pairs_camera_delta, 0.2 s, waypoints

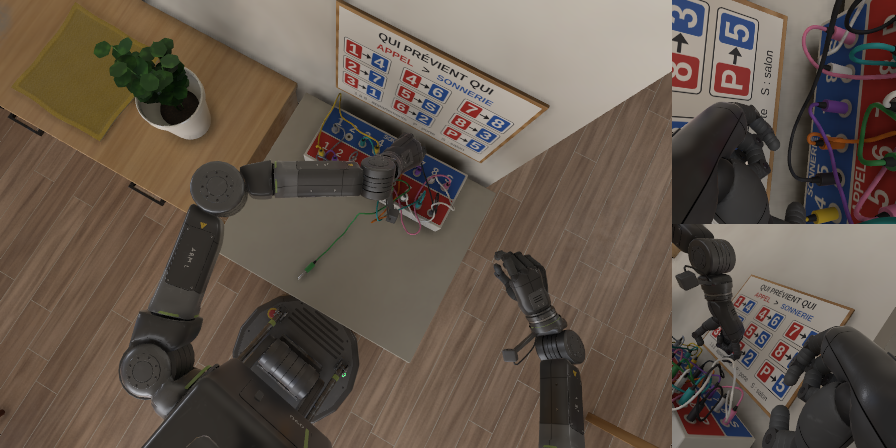R 360 77 852, -35 -62 70, -26 -66 -71, 10, tips 17 29 106, 18 65 108, 6 43 74, -10 41 66, -21 39 60. L 152 -176 950, -16 -33 93, -95 32 -5, 35, tips 15 -12 112, 15 -81 113, 6 -43 75, -10 -40 66, -22 -39 60. Base. Camera 1050, 0 -15 -99

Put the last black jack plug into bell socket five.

R: position x=+0 y=+1 z=+0 rotation rx=+0.0 ry=+0.1 rz=+0.0 grip=+1 thumb thumb_x=+0 thumb_y=+0 thumb_z=+0 index index_x=-1 index_y=+0 index_z=+0 middle middle_x=+0 middle_y=+0 middle_z=+0 ring ring_x=+0 ring_y=+0 ring_z=+0 little little_x=-1 little_y=+0 little_z=+0 | L: position x=-8 y=+27 z=-18 rotation rx=-3.3 ry=+1.2 rz=+3.7 grip=+1 thumb thumb_x=+0 thumb_y=+0 thumb_z=+0 index index_x=+1 index_y=-1 index_z=+0 middle middle_x=+0 middle_y=+0 middle_z=+0 ring ring_x=+0 ring_y=+0 ring_z=+0 little little_x=+0 little_y=+0 little_z=+0 | base forward=+0 left=+0 turn_left=+0.0
